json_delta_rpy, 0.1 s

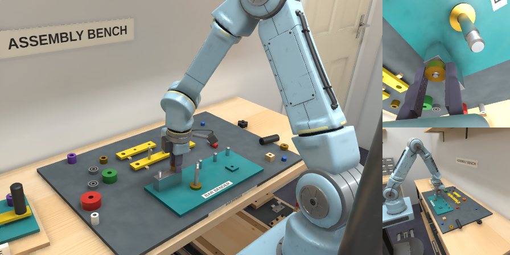R 464 44 80, 1 1 -100, -95 32 -1, 25. Base. Camera -161 614 622, 64 -63 -44, -68 -73 5

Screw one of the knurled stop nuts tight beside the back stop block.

{"arm": {"position": {"x": 1.3, "y": 3.2, "z": 0.0}, "rotation": {"roll": -0.1, "pitch": 0.0, "yaw": -12.2}, "grip": 0.21}}
